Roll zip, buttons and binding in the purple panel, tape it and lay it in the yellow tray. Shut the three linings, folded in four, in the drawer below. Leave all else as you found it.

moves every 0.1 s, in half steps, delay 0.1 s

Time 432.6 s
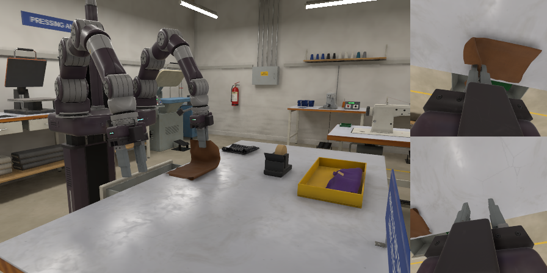C511 R455561432517598488442500418044e410465483 L499564526510599505449509414008e463457563

L463504441507502493500
L464514442505500494500
L465520444505500494500
L466528448507500495500
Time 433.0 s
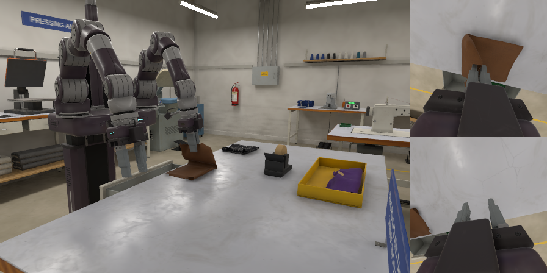C511 R456561432517598488442500418044e410465483 L491566512516598510449517415008e457462554

L469534453507500495500
L475534461505500497500
L480534468503500498500
L484538477502500499500
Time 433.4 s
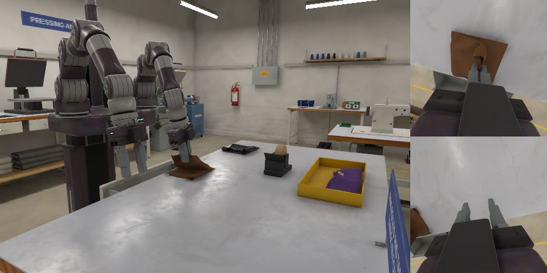C511 R455561432517598488442500418044e410465483 L485573502519597515450523416008e453472544

L490540485502502499500
L495524493
hold
hold
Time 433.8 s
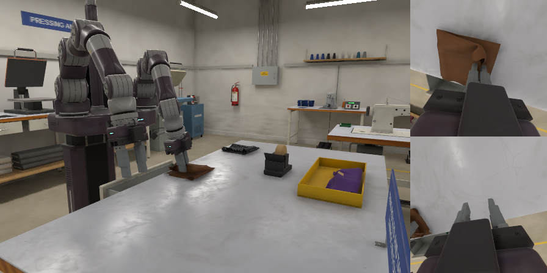C511 R455561432517598488442500418044e410465484 L483580498520597517450525417008e452481540

hold
L500498503
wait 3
L498500501495498503500
L496502501490498507510
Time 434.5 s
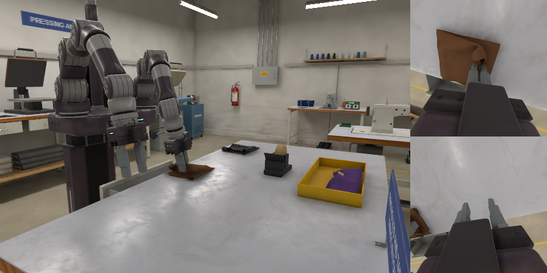C511 R455561432517598488442500418044e410465483 L483580499519597516450524417008e452480540

L496502498489500508506
L497500495489500508512
L497500495
L494500495497500502500
